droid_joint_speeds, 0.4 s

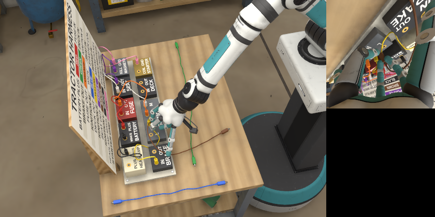R joints -15 36 108 -71 14 92, 688 108 81, 54 -9 -83, 82 -15 55, 20, tips 0 -18 147, 113 -36 129, 11 14 147, -11 14 147, -113 -37 129. Torso joints 745. Base. Camera 731 747 1171, -6 -55 -84, -98 18 -5

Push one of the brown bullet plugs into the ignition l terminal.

[0.00, 0.02, 0.02, -0.14, -0.01, 0.14, 0.97, 0.000, 0.000, 0.000, 0.000, 0.000, 0.000, 0.000, 0.000, 0.000, 0.003, 0.000, 0.000, 0.000, 0.000, 0.000, 0.000, 0.000, 0.000, 0.000]
